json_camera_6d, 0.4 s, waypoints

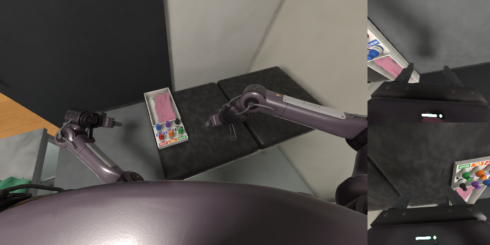R 167 0 674, -10 18 98, -97 22 -13, 88. L -384 8 705, 4 12 99, -100 -8 5, 78. Base. Camera 779, 0 -52 -85
{"right": {"position": [0.167, 0.000, 0.674], "rotation": [0.234, 0.961, -0.150, -0.968, 0.215, -0.132], "gripper": 0.088}, "left": {"position": [-0.384, 0.008, 0.705], "rotation": [-0.087, 0.990, -0.114, -0.995, -0.082, 0.054], "gripper": 0.078}, "base": [0.000, 0.000, 0.000]}

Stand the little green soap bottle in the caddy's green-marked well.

{"right": {"position": [0.175, -0.001, 0.672], "rotation": [0.230, 0.962, -0.146, -0.969, 0.213, -0.122], "gripper": 0.091}, "left": {"position": [-0.384, 0.008, 0.705], "rotation": [-0.087, 0.990, -0.114, -0.995, -0.082, 0.053], "gripper": 0.078}, "base": [0.000, 0.000, 0.000]}
